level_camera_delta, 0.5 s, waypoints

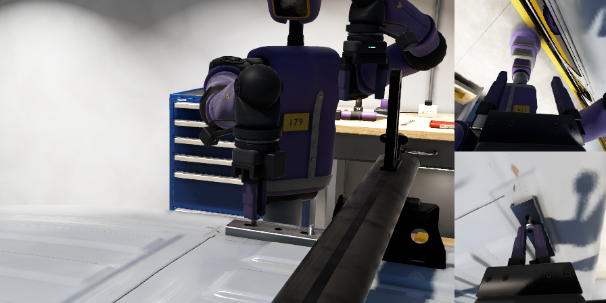R 45 252 841, 0 100 0, 60 0 80, 12. L 246 104 1082, 0 100 0, -91 0 -41, 68. Camera 1295, 0 20 98, 100 -2 0

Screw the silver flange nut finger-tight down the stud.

R499500501499484500515 L500500500500500500500
